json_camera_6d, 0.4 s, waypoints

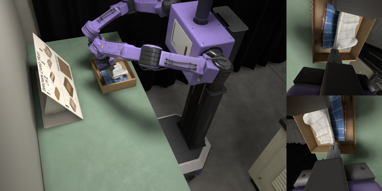R -228 -216 1623, 21 59 78, -91 40 -6, 2. L -178 -120 1545, 18 54 82, 91 -41 7, 2. Base. Camera 1185, 7 -65 -75
{"right": {"position": [-0.228, -0.216, 1.623], "rotation": [0.351, 0.701, -0.620, -0.913, 0.402, -0.063], "gripper": 0.002}, "left": {"position": [-0.178, -0.120, 1.545], "rotation": [-0.373, -0.736, 0.565, 0.910, -0.408, 0.069], "gripper": 0.002}, "base": [0.000, 0.000, 0.000]}

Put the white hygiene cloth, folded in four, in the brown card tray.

{"right": {"position": [-0.244, -0.201, 1.633], "rotation": [0.354, 0.699, -0.621, -0.926, 0.357, -0.126], "gripper": 0.004}, "left": {"position": [-0.195, -0.103, 1.555], "rotation": [-0.370, -0.736, 0.567, 0.923, -0.361, 0.133], "gripper": 0.002}, "base": [0.000, 0.000, 0.000]}
